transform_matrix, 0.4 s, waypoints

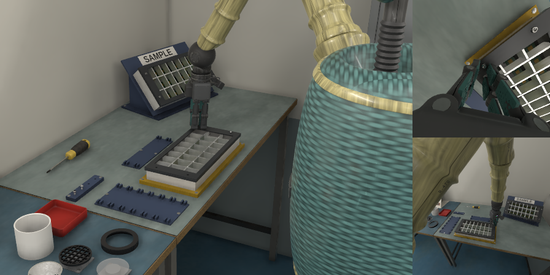R 530 -631 71, 3 2 -100, -37 93 0, 18. Base. Camera 185 1008 790, 17 -89 -42, -98 -20 2
matrix: -0.928 -0.372 0.034 0.530 -0.372 0.928 0.016 -0.631 -0.038 0.002 -0.999 0.071; gripper: 0.018
base: 0.000 0.000 0.000

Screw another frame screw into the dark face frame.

matrix: -0.997 0.062 0.035 0.531 0.062 0.998 0.003 -0.638 -0.035 0.005 -0.999 0.069; gripper: 0.000
